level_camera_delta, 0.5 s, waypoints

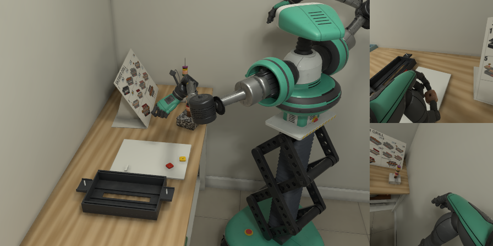R 462 706 1928, 0 100 0, -66 0 75, 96, tips 15 -12 123, 21 106 124, 4 106 125, -13 107 122, -28 104 102. L -120 1020 1579, -23 93 29, 80 1 60, 14, tips 18 -26 107, 18 -65 108, 6 -45 63, -10 -42 56, -22 -42 51. Base. Camera 1182, 0 56 83, 100 1 0

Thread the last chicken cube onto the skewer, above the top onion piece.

R500500500 L506452613500530501487t501487494i502515493m500500500r500500500l501501500 B500500500
